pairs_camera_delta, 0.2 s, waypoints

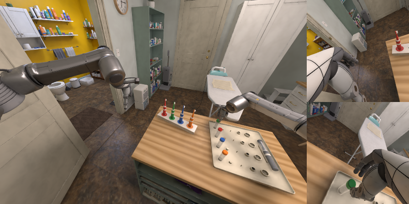R 508 119 780, 1 81 59, 47 -52 71, 36, tips 14 24 134, 26 77 135, 7 77 135, -11 43 71. L -143 -9 583, 0 82 57, 8 57 -82, 104, tips 9 10 133, 25 -112 135, 6 -113 135, -11 -113 131. Base. Camera 663, 0 -82 -57

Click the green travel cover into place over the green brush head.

R: position x=-1 y=+0 z=+0 rotation rx=+0.3 ry=+0.1 rz=+0.0 grip=+1 thumb thumb_x=+0 thumb_y=-1 thumb_z=+0 middle middle_x=+0 middle_y=+0 middle_z=+0 ring ring_x=+0 ring_y=+0 ring_z=+0 | L: position x=+0 y=+0 z=-1 | base forward=+0 left=+0 turn_left=+0.0
